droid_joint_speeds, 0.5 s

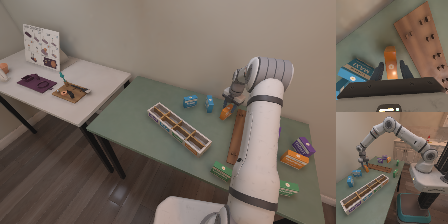R joints 9 55 75 0 50 33, 711 -97 892, 0 0 -100, -67 -74 0, 45. Torso joints 558. Base. Camera 2 162 1588, 67 10 -74, 15 -99 0

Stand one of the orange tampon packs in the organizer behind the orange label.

[0.00, 0.01, 0.00, 0.00, -0.01, 0.00, 0.75, 0.000, 0.000, 0.000, 0.000]
